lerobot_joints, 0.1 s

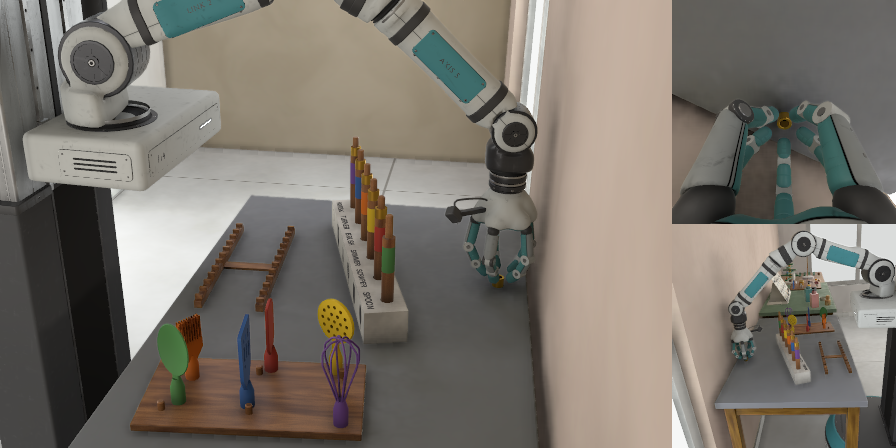R joints -10 60 74 0 46 -62, 697 110 32, 0 0 -100, 30 95 0, 33, tips 0 -24 147, 23 -7 146, 14 20 146, -14 20 146, -23 -8 147. Torso joints 663. Base. Camera 723 -1165 669, -22 89 -41, 97 24 0
{"j1.pos": -9.7, "j2.pos": 59.7, "j3.pos": 73.8, "j4.pos": -0.1, "j5.pos": 46.4, "j6.pos": -62.5, "grip.pos": 21, "thumb_x.pos": 0.0, "thumb_y.pos": -24.3, "thumb_z.pos": 146.7, "index_x.pos": 22.6, "index_y.pos": -7.0, "index_z.pos": 146.4, "middle_x.pos": 14.4, "middle_y.pos": 19.6, "middle_z.pos": 146.3, "ring_x.pos": -14.5, "ring_y.pos": 19.9, "ring_z.pos": 146.3, "little_x.pos": -23.0, "little_y.pos": -7.7, "little_z.pos": 146.5, "t1.pos": 663.1, "forward.pos": 0.0, "left.pos": 0.0, "turn_left.pos": 0.0}

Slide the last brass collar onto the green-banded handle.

{"j1.pos": -9.7, "j2.pos": 61.3, "j3.pos": 73.1, "j4.pos": -0.1, "j5.pos": 45.4, "j6.pos": -62.5, "grip.pos": 21, "thumb_x.pos": 0.0, "thumb_y.pos": -24.4, "thumb_z.pos": 146.7, "index_x.pos": 22.8, "index_y.pos": -7.1, "index_z.pos": 146.5, "middle_x.pos": 13.9, "middle_y.pos": 19.1, "middle_z.pos": 147.0, "ring_x.pos": -13.7, "ring_y.pos": 19.6, "ring_z.pos": 146.9, "little_x.pos": -23.4, "little_y.pos": -7.6, "little_z.pos": 146.3, "t1.pos": 663.1, "forward.pos": -0.1, "left.pos": -0.1, "turn_left.pos": 0.0}
